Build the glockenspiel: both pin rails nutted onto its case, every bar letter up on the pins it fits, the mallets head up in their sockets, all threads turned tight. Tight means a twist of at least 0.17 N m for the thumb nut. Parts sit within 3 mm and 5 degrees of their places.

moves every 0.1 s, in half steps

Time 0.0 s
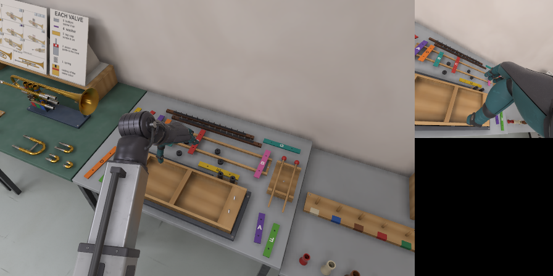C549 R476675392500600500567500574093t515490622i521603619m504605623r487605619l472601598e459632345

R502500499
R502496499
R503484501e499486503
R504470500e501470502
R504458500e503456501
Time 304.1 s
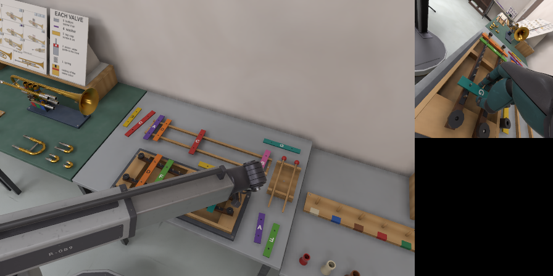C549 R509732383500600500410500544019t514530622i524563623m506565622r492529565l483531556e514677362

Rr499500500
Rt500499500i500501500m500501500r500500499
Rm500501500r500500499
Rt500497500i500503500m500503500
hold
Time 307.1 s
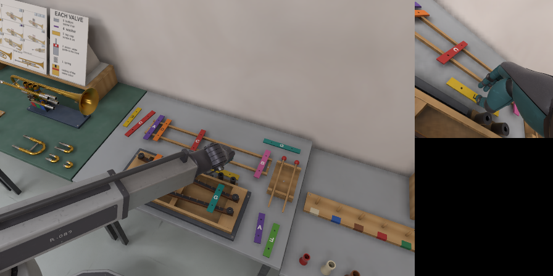C549 R512734421495600503539499592016t515532622i523563623m506563623r491531579l481532571e488679377

R503516501502502499500
R503530501502504499500
R503536501
R503532501502502499500
R502528499
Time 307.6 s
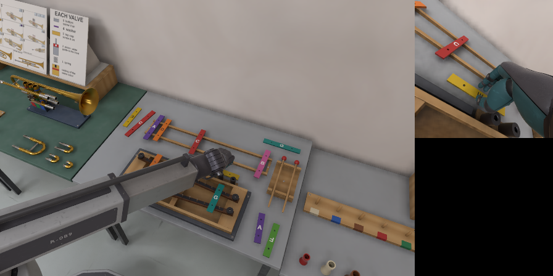C549 R512742421496600505541498591016t515532622i523563623m506563623r491531579l481532571e488685377

R502522499
R500512500
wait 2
Rt500500501
hold
Rm501499500
hold
Rt500501500
Rt500503500i500498500
Rt501508498i500495499m499496499r500500498l501500499
Rt501509497r500499496l501500497
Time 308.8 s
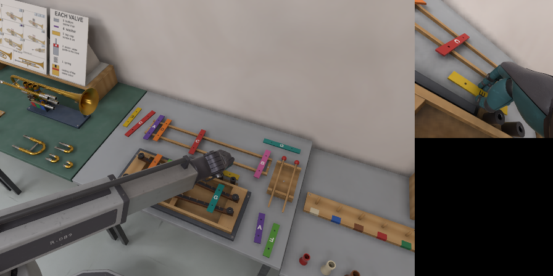C549 R512743421496600505541497591016t515532622i524562623m507564623r491531578l482532570e488687377

Rl502499496
Rm500496498r500499496l502499496
Rr500499496l501500497
hold
Rm500497499r500499496l500500498
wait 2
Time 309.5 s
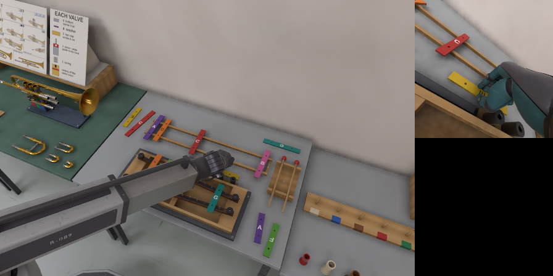C549 R512743421496600505541497591010t515536621i524560622m507562622r492529571l482531563e488687377

hold
R503506501t501506498i499498499m499497499r500500497l501500499
hold
Rt501508498i499497500m500496499r500500496l501500498
Rt501509497m500496499r500500496l501500498
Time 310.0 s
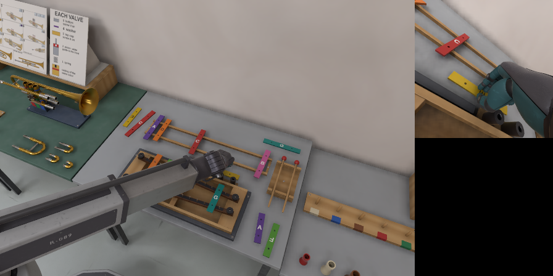C549 R512743421496600505541497591008t516536620i523557622m506561622r492529569l483531561e488687377

R501504502t501510497i500497500r500500496l501500497
R501504502r500500496
R501502502m500497499r500500496l501500498
R501496502
R501492502
R500486500
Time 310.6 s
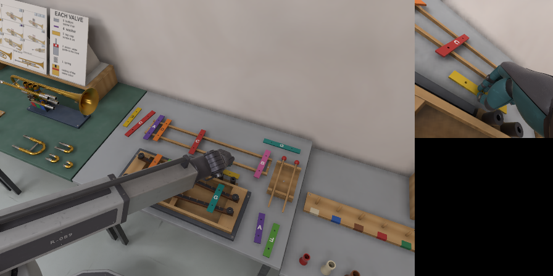C549 R512743421496600505541497591004t516539620i523555621m506562622r492529564l483531557e488686377

R502482499
R502486499
hold
hold
hold
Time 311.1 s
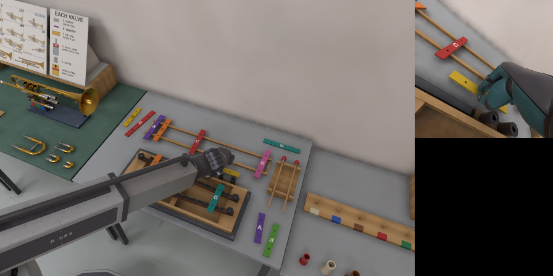C549 R512740421496600505541497591004t516539620i523555621m506562623r492529564l483531557e488684377

R500470500
R500438500
R495420498500504500500
R485424496500512500500
R458444491500532500500
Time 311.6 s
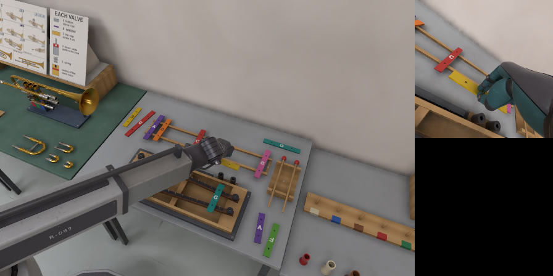C549 R511725421496600505544497590004t516540620i523555621m506562623r492529564l483531557e485671376

R432468488499550498500
R413486484498562496500
R405496482499568498500
R400500481499572498500
R398500482498574496500
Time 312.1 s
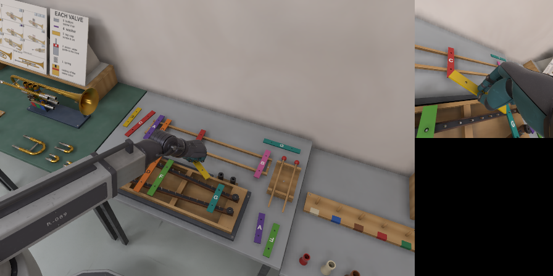C549 R486721416500600505588497548004t516540620i523555621m506562623r492529564l483531557e452667377

R401500483498574496500
R403502482498574496500
R403502482498574496500
R402504481498572496500
R405512482497570499500
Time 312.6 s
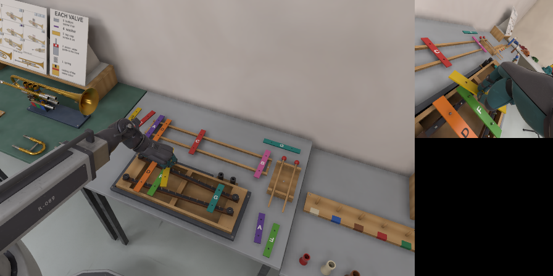C549 R460722411507600504599494484004t516540620i523555621m506562623r492529564l483531557e422667386

R414520483496566500500
R445518491496542500500
R479510497496516502500
hold
hold
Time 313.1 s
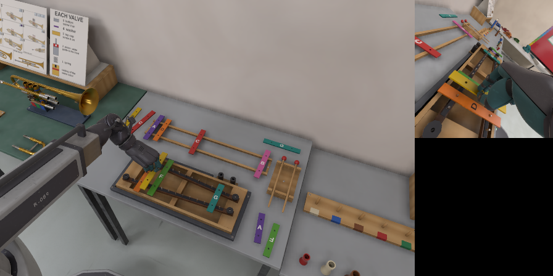C549 R451724409507600500592493460004t516540620i523555621m506562623r492529564l483531557e413670394

hold
R502508495502502508500
R501514493502504513500
R501510493503504510500
R503504496
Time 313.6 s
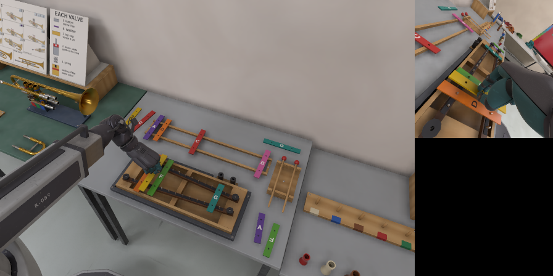C549 R450726408501600501591499458004t516540620i523555621m506562623r492529564l483531557e415670393

hold
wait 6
R504498500500498500500
R504498500499498498500
R504500500
hold
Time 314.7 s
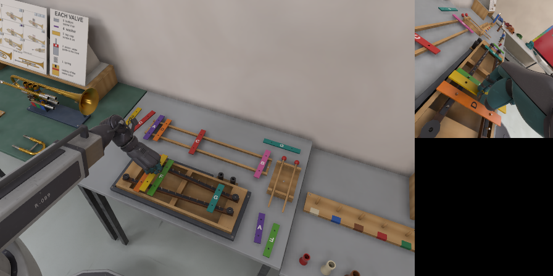C549 R451726408502600501591499459004t516540620i523555621m506562623r492529564l483531557e415670393

R502504499
R502506499
R503506501
R503506501
R502508499
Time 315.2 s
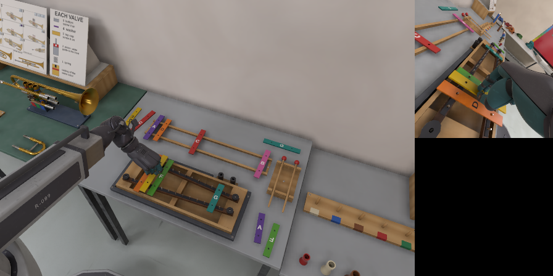C549 R451728408502600501591498459004t516540620i523555621m506562623r492529564l483531557e415671393

R502508499
hold
hold
hold
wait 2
R502504499
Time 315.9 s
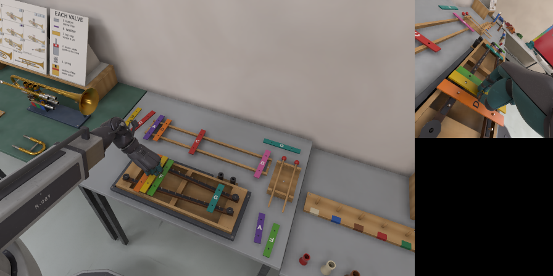C549 R451729408502600501591499459004t516540620i523555621m506562623r492529564l483531557e415672393

R502506499
hold
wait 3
Rt500505498i500501500r499500500l500500502
Rt500500499i500504501m500497499r499501504
Rt499494501i501508502m500501500r499501506l500500507
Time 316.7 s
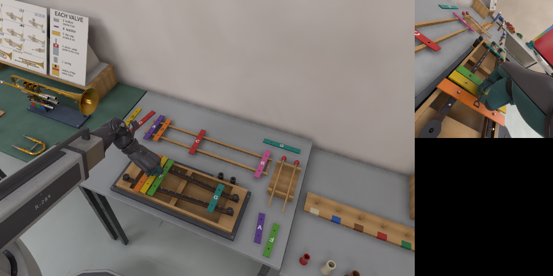C549 R451730408502600501591499459004t516540620i523555621m506562623r492529565l483531557e415673393

Rt499492502i501508502r499502512l500501508
R503502501m500503501l500501507
hold
Rm500501500r500501502l500501506
hold
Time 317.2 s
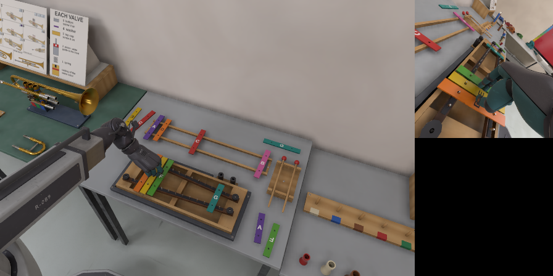C549 R451730408502600501591498459017t515532622i524564623m507564623r491531578l482532567e415673393

Rl500501502
Rl500501501
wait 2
R498482505500496500500l500500501
R493468517500492500500
R479472544500476500500
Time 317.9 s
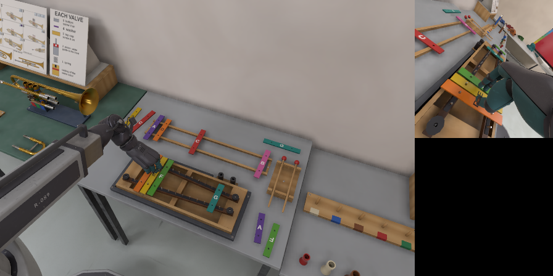C549 R449726411502600501593498463018t515531622i524564623m507564623r491532579l482532570e414670394

R466486567503456501500
R462496574503432501500
R465500566501416502500
R469502559501408502500
R469502559504404503500
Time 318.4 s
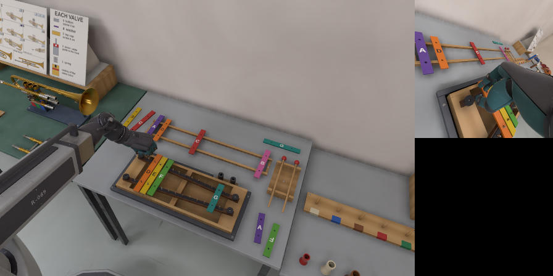C549 R441725427500600502598499522018t515531622i524564623m507564623r491532579l482532570e408669393

R470502559504404503500
R470500557504404503500
R470500559504402503500
R472500558504404505500
R473502560504404505500
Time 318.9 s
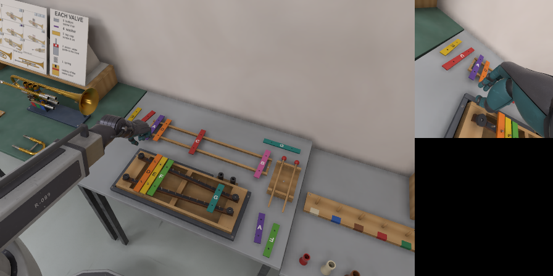C549 R431725444497600501539500592018t515531622i524564623m507564623r491532579l482532570e416669393

R471500560503404505500
R470500563502404504500
R470500563503404505500
R470500563503404505500
R470500563501404506500
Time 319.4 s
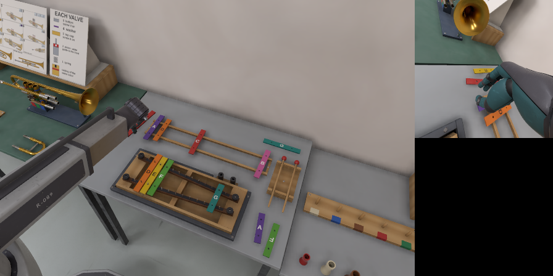C549 R423725460496600498455500589018t515531622i524564623m507564623r491532579l482532570e430670412

R468500567500404504500
R469500564500412504500
R480500541500442504500
R494500514
R502498499499496503500
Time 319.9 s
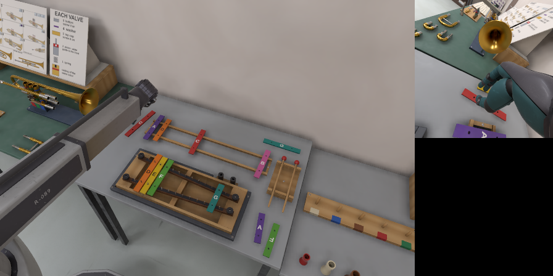C549 R417725470496600495417499556018t515531622i524564623m507564623r491532579l482532570e436671437

hold
R503500501500500500500
B501501500
B509504500
B522508500
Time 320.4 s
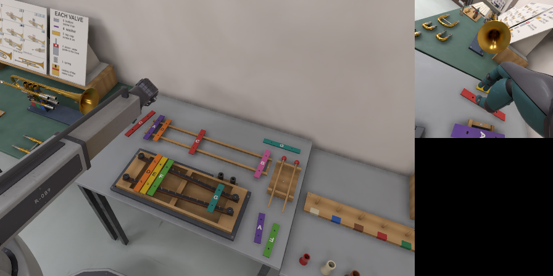C549 R417725471496600496417499556018t515531622i524564623m507564623r491532579l482532570e436672439

B534512500
B535512500
B526509500
B511504500
hold
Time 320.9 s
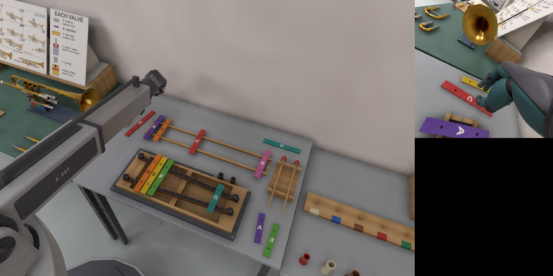C549 R423726485495600495417499556018t515531622i524564623m507564623r491532579l482532570e442671452

hold
hold
hold
hold
hold
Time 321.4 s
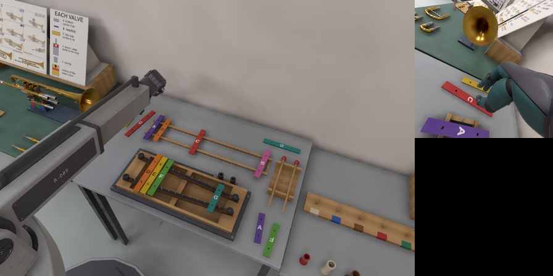C549 R423725485496600495417499556018t515531622i524564623m507564623r491532579l482532570e442671452

R499536498
R498566496
R499554498
hold
hold
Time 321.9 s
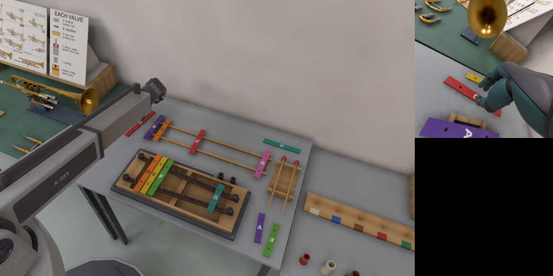C549 R423735485495600495417499556018t515531622i524564623m507564623r491532579l482532570e442680452

hold
hold
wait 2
R502514499502500499500
R500526500
R500532500
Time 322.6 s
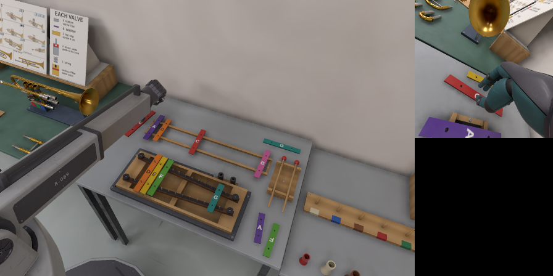C549 R422737485496600496417499556018t515531622i524564623m507564623r491532579l482532570e441682451

R501530502
R500526500
R502518499
R502508499
hold
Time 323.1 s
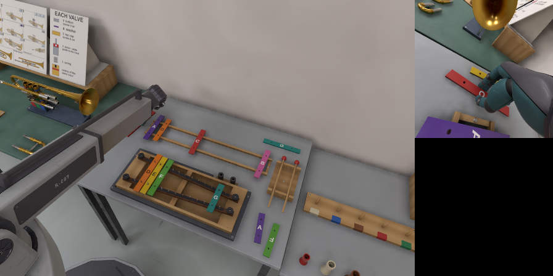C549 R422743485496600496417499556018t515531622i524564623m507564623r491532579l482532570e441687452

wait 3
Ri500495499m500497500
Ri500494499m500495500
Rt500501500i500499500m499500500
Rt501507498i499500500m500499499r500499498
Rt501510497i499499500m500498498r500499496l501499497
